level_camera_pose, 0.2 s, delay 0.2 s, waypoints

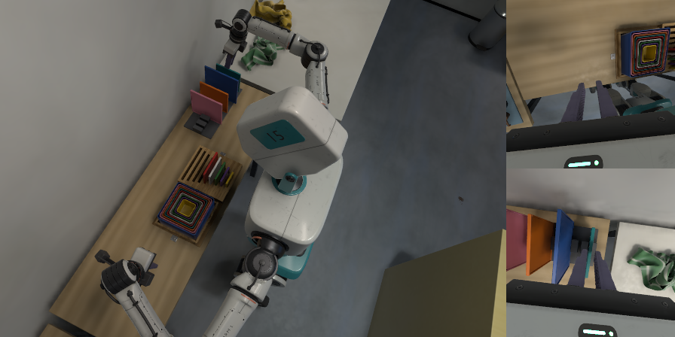R 8 1148 1055, -16 98 8, 43 0 90, 16. L -206 1084 155, 8 98 19, 38 -21 90, 24. Base. Camera 2172, 9 90 43, 99 -10 0
R502787514484598508543500590016 L449771289508598519538479590024 B500500500

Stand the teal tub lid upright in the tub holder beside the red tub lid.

R502794514484599507543500590016 L448771289508598520538479590024
